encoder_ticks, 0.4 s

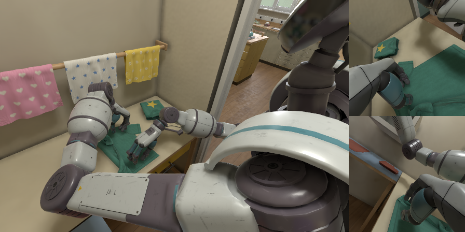R joints 40 28 -39 114 74 -61 -44, 520 82 853, 3 40 -91, 6 91 40, 30, tips 21 32 153, 30 83 154, 6 83 154. L joints 76 23 -57 80 69 -84 -45, 748 38 856, -1 28 -96, 0 96 28, 31, tips 21 -32 153, 30 -83 154, 6 -84 154. Torso joints 493. Base. Camera 116 413 1526, 46 -64 -61, -75 -65 12
2505,2364,1605,3340,2895,1359,1552,30,21,32,153,30,83,154,6,83,154,2909,2310,1401,2954,2838,1087,1535,31,21,-32,153,30,-83,154,6,-84,154,493,0,0,2048

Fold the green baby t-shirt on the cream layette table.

2550,2378,1582,3366,2845,1289,1634,30,21,32,153,29,83,154,6,83,154,2895,2315,1433,2968,2867,1111,1534,31,21,-32,153,30,-83,154,6,-84,154,493,0,0,2048
